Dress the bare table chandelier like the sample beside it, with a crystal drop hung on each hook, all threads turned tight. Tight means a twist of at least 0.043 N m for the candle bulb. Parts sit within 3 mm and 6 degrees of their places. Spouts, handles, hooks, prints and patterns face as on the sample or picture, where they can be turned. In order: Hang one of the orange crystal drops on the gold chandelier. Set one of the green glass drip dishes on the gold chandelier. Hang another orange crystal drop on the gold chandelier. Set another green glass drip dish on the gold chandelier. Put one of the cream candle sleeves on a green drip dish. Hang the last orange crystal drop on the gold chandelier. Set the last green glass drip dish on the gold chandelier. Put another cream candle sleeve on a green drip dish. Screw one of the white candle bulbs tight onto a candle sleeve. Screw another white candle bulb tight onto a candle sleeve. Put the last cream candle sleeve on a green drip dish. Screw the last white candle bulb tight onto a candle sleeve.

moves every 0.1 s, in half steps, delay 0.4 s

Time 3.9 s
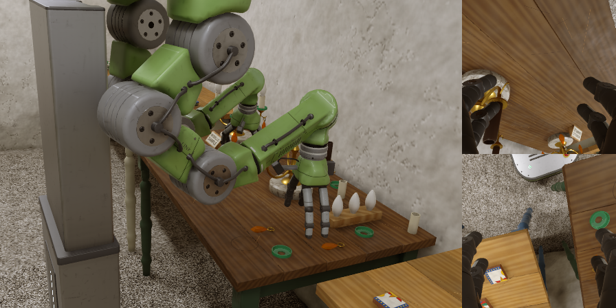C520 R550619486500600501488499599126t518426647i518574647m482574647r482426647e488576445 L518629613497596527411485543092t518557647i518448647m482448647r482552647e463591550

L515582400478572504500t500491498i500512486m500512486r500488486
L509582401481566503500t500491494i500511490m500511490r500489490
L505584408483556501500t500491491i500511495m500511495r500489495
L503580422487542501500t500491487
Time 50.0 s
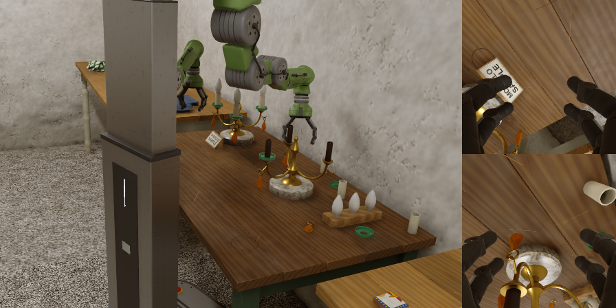C520 R577635697501597478597493476090t519446647i518552647m482551647r482449647e535560647 L459628765500600500402500520063t519540647i518461646m482460647r482540646e439583693

R547460391505560489500t500502500i500499500
R536478377505562489500t500505500i500495500m500496500r500504500
R530498371505564491500t500503500i500499500m500501500r500499500
R525512372504566493500t500502500r500499500
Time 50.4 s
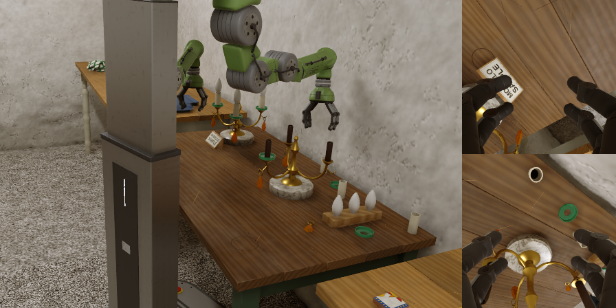C520 R593618684501598482578488439084t519447647i518548647m482547647r482454647e541558638 L459628765500600500402500520063t519540647i518461646m482460647r482540646e439583693

R523522373504566493500
R521532373504566493500
R518540376504566493500
R515546378504566493500
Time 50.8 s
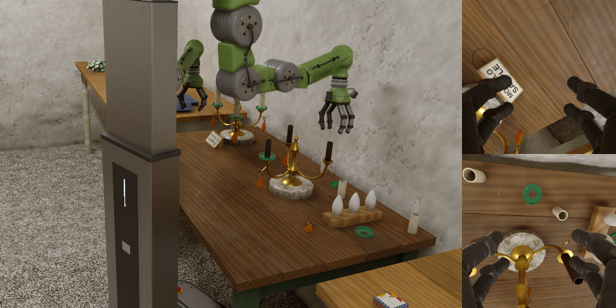C520 R600615657501599487540488409079t519451647i518547647m482547647r482453647e538564621 L459628765500600500402500520063t519540647i518461646m482460647r482540646e439583693

R515548378504564495500
R515548380505562495500
R515548380505560495500
R515550380505558497500
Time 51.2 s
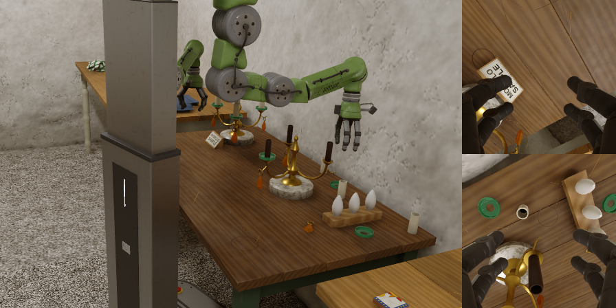C520 R605623631501600492490492401079t519452647i518547646m482548647r482452647e534573607 L459628765500600500402500520063t519540647i518461646m482460647r482540646e439583693

R516552384502554499500
R515556388502550499500
R513570394502546499500
R513582408503542497500
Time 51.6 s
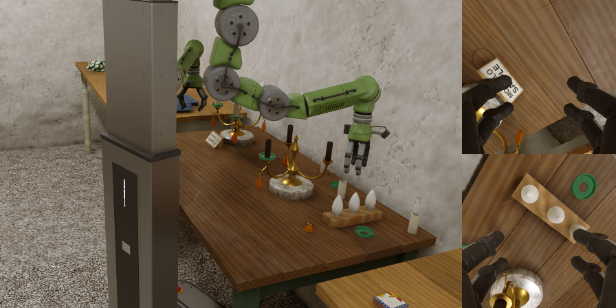C520 R608634604500600496447497416079t519452647i518547646m482548647r482452647e533580598 L459628765500600500402500520063t519540647i518461646m482460647r482540646e439583693

R509594432502536499500
R505590458502528499500
R503572480501516498500
R501546496499506498500
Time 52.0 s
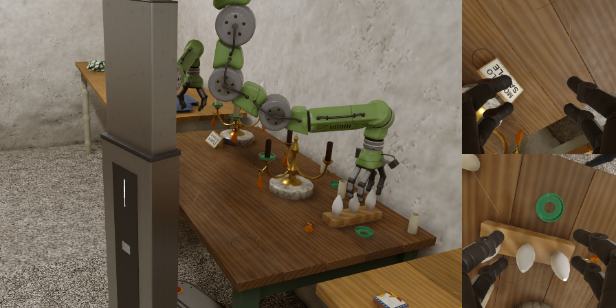C520 R612649582499600499420499440079t519452647i518547646m482548647r482452647e536586591 L459628765500600500402500520063t519540647i518461646m482460647r482540646e439583693

R498522501499502498500
hold
hold
hold
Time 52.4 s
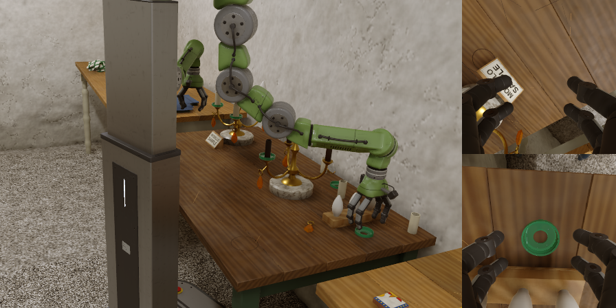C520 R613664576499600501412500452079t519452647i518547646m482548647r482452647e538589588 L459628765500600500402500520063t519540647i518461646m482460647r482540646e439583693

hold
R499502502
hold
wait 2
R497514497t500504500i500495500m500496500r500504500e504486499 Le501490498
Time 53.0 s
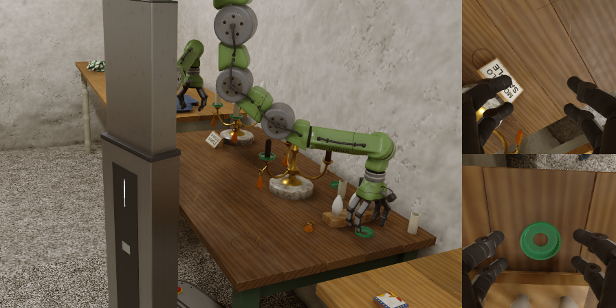C520 R613665576500600500412500452079t519452647i518547646m482548647r482452647e538590589 L459628765500600500402500520063t519540647i518461646m482460647r482540646e439583693

R495528496m500495500r500505500e504490499
R497530497t500504500i500495500r500505500e504500499
R498526499t500503500i500495500m500495500r500505500e502508501 Le500502500
R498514499t500504500i500495500m500495500r500505500
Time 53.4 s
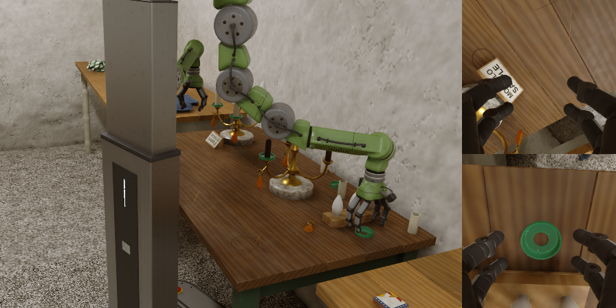C520 R612666576500600500412500452078t519453647i518547646m482548647r482453647e538589588 L459628765500600500402500520063t519540647i518461646m482460647r482540646e439582693

Rt500504500i500495500m500495500r500505500
Rt500505500i500495500m500495500r500505500
Rt500505500i500495500m500495500r500505500
Rt500505500i500495500m500495500r500505500
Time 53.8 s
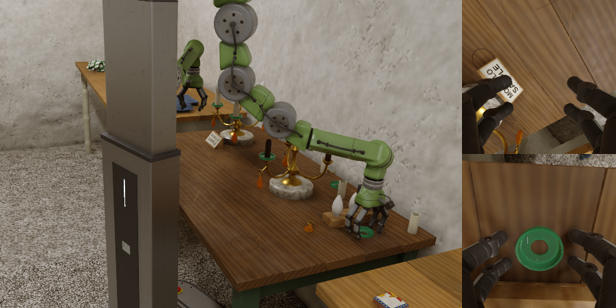C520 R612672576500600500412500452067t519458647i518541646m482542647r482459647e539589588 L459628765500600500402500520063t519540647i518461646m482460647r482540646e439582692

Rt500505500i500495500m500495500r500505500
Rt500505500i500495500m500495500r500505500
Rt500505500i500495500m500495500r500505500
Rt500505500i500495500m500495500r500505500
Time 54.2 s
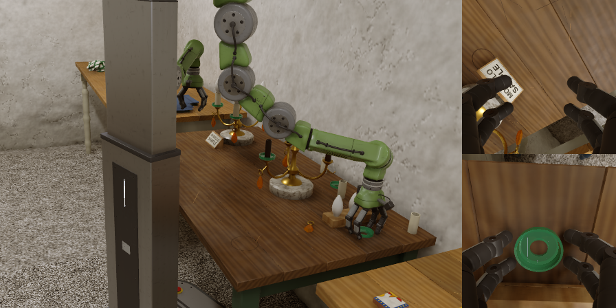C520 R612672576500600500412500452055t519464647i518535647m482537647r482464647e538589588 L459628765500600500402500520063t519540647i518461646m482460647r482540646e439582692

Rt500505500i500495500m500495500r500505500
Rt500501500i500501500m500495500r500500499
Rt500504499i500494499m500494499r500506499
Rt500509498i500487497m500488497r500513497
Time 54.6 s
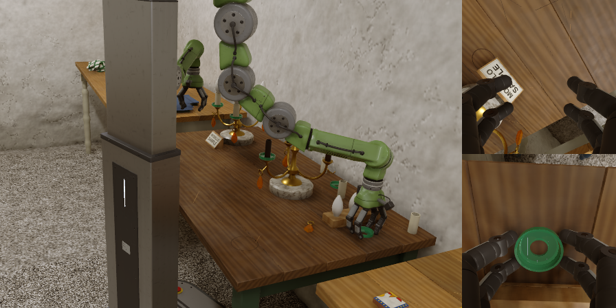C520 R612671576500600500412500452045t519470647i518531647m482532647r482469647e538589588 L459628765500600500402500520063t519540647i518461646m482460647r482540646e439582692

Rt500513496i500481495m500483495r500519495
Rm500483495
hold
hold
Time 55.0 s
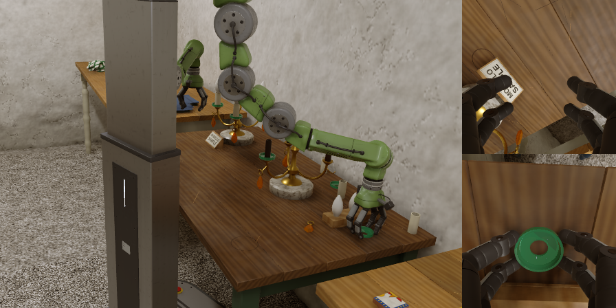C520 R612671576500600500412500452042t519471647i518530647m482530647r482470647e538589588 L459628765500600500402500520063t519540647i518461646m482460647r482540646e439582692

R500490500
R499474502
R499448510500498500500
R498426522
R499402535499496502500
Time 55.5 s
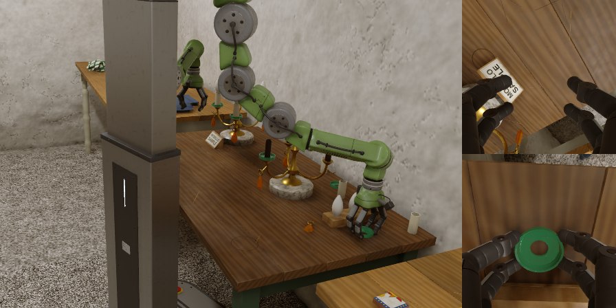C520 R612671576500600500412500452040t519473646i518529646m482529646r482471646e538589588 L459628765500600500402500520063t519540647i518461646m482460647r482540646e439582692

R497388549499494502500
R497386563500492500500
R498390574499492502500
R497402586501492502500
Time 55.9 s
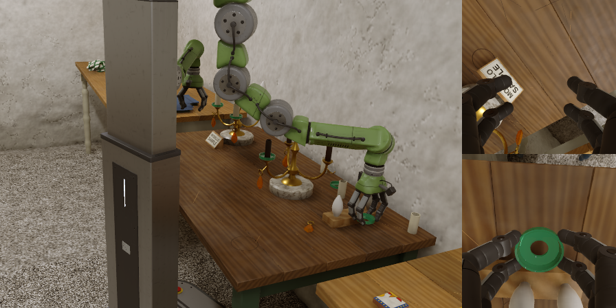C520 R612655580500600500413500451040t519473646i518529646m482529646r482471646e536586590 L459628765500600500402500520063t519540647i518461646m482460647r482540646e439582692

R495414600501492502500
R492426610501492502500
R491436616501492502500
R485444620500490500500
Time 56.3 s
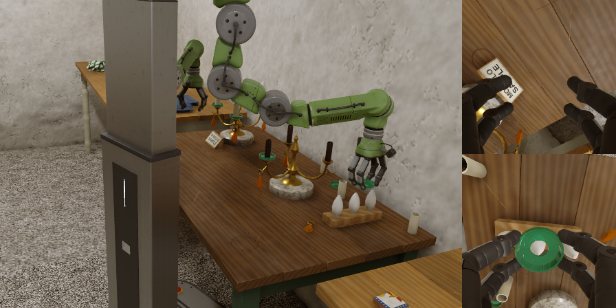C520 R611632596501600500416500446040t519473646i518529646m482529646r482471646e535580595 L459628765500600500402500520063t519540647i518461646m482460647r482540646e439582692

R478450623500490500500
R465458619502490501500
R449464615502490501500
R433472608502492501500e476482533
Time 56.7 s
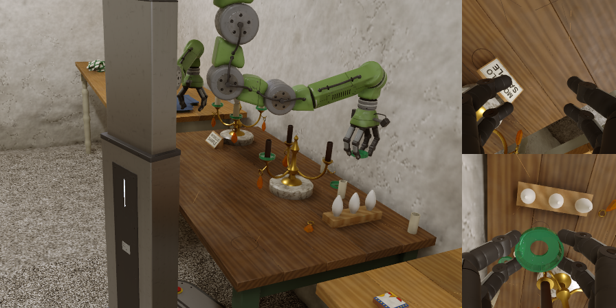C520 R609617621500600499420500440040t519473646i518529646m482529646r482471646e537573603 L459628765500600500402500520063t519540647i518461646m482460647r482540646e439582692

R418480600501492502500e464478525 Le500498500
R407490588501492502500e455484519 Le500502500
R398496584502492501500
R396500583502492501500
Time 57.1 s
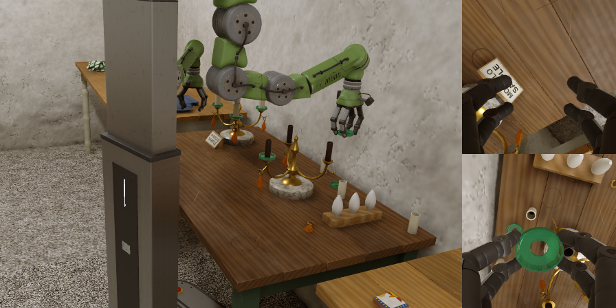C520 R599609647501600499424500435040t519473646i518529646m482529646r482471646e534569612 L459628765500600500402500520063t519540647i518461646m482460647r482540646e439582692

R398504582501492502500
R409512583501494502500
R425522577500496500500
R452532555502496501500
